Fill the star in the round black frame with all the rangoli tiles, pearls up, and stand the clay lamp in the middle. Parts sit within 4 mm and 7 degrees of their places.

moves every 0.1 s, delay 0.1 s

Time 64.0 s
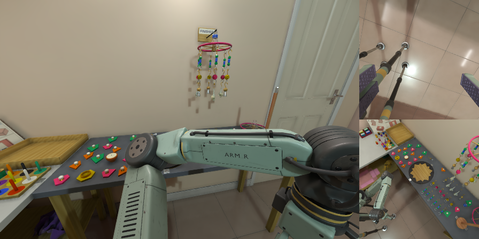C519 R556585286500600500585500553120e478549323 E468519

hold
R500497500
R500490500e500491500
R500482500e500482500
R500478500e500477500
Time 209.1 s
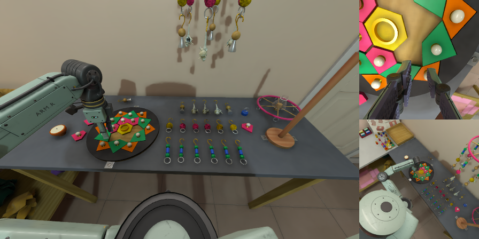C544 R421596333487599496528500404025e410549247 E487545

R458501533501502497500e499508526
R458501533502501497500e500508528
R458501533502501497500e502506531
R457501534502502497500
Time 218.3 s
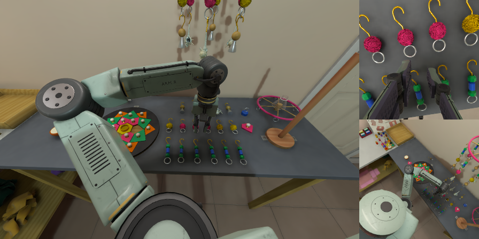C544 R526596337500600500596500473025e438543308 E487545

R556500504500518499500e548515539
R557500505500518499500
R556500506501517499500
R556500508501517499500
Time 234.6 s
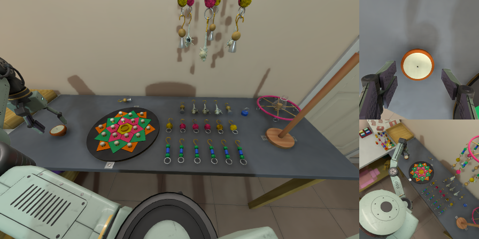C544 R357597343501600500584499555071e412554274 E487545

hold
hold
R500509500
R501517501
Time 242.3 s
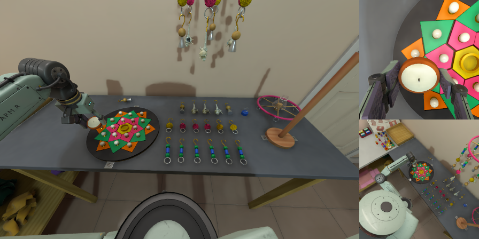C544 R410592343493598518599505511059e410548243 E487545

R547501513482508496500e509489553
R538503511483507497500e510494548
R524506507488505498500
R511508503495503499500
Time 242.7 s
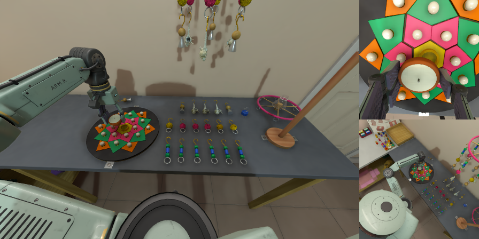C544 R427592348498600495600502500059e414542265 E487545

R503506500499501499500
hold
R500500500
hold
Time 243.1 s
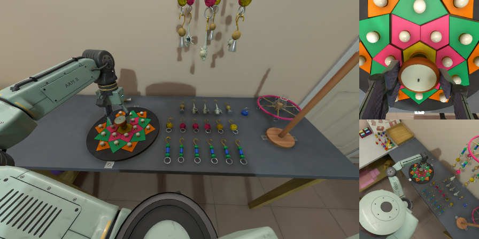C544 R432595349499599487600500497059e415543269 E487545

R500500500499500500500
R500504501497500502500
R500507501496500505500
R501508501496500505500
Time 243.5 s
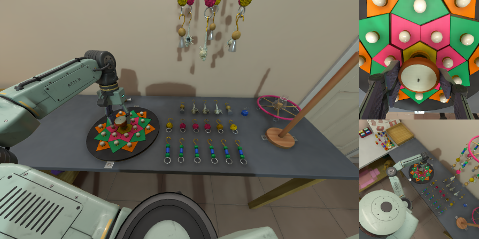C544 R432596349497599484600502497059e415543270 E487545

R501508500497500503500
R500509500
R500509500
R500507500
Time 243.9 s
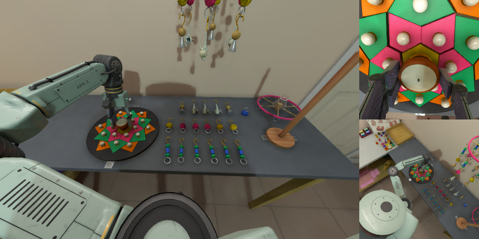C544 R432600349494598481600506497059e416544273 E487545

R500504500
hold
R500501500
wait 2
R500501500500500500510
R500501500500500500507
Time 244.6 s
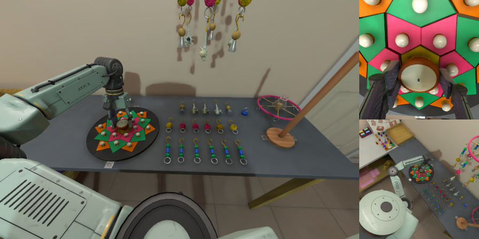C544 R432601349493598481600506497059e415545273 E487545

hold
hold
R500497500
R500491500e503492499
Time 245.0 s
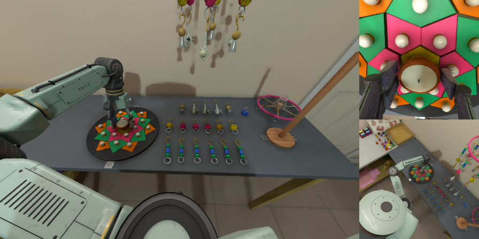C544 R432602349493598481600506497066e415545273 E487545

R500481500500500500519
R500469500
R500458496
R500452490e509477492
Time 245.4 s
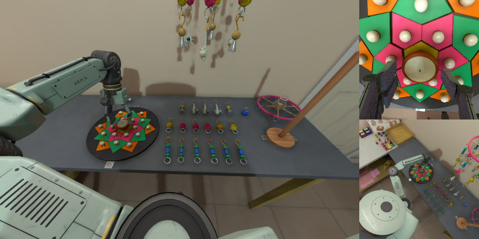C544 R432594349493598481600506497072e417541273 E487545

R499456483e507477485
R499464476e504482479
R499475475e500490478
R499486480e497499484
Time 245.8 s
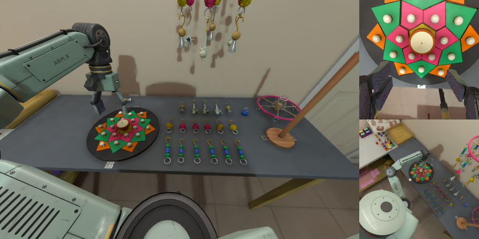C544 R432576343493598481600506497085e419533267 E487545

R500494488e497503492
Re498503498
hold
hold
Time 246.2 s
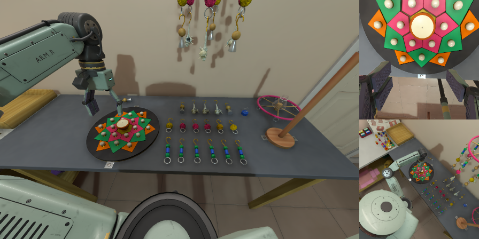C544 R432572337493598481600506497085e418533262 E487545

hold
hold
hold
hold
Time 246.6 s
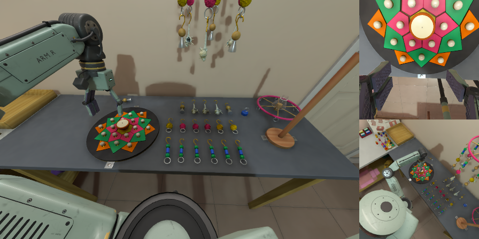C544 R432572337493598481600506497085e418533262 E487545

hold
hold
hold
hold
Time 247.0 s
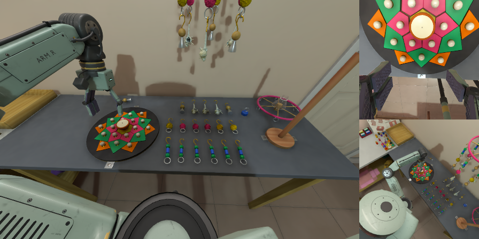C544 R432572337493598481600506497085e418533262 E487545

done
